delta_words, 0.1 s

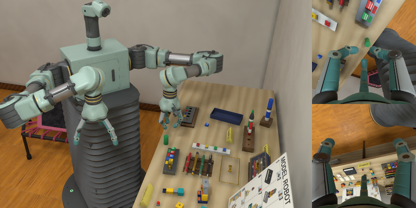R -215 729 956, 0 100 0, 87 0 50, 142, tips 0 -82 147, 71 41 147, -71 41 147. L 64 833 1174, 1 100 1, -71 1 -71, 33, tips 0 24 146, 21 -12 146, -21 -12 146. Base. Camera 944, 0 53 85, 100 -1 0

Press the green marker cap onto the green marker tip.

R right 0 tipaway 0 L left 12 down 31 near 2 tipaway 0 open 1t500500500i500500500m500500500 B500500500
